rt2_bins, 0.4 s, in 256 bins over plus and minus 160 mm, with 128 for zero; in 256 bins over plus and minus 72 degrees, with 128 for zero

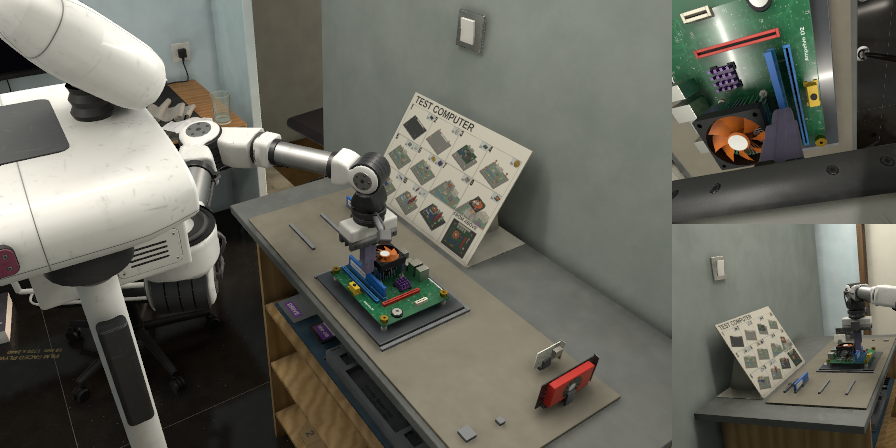R 627 40 82, 1 0 -100, -100 -1 -1, 0. Base. Camera 84 -765 827, 42 72 -55, 86 -50 0

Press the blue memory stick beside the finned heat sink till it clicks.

0 129 128 141 128 128 128 254 128 128 128
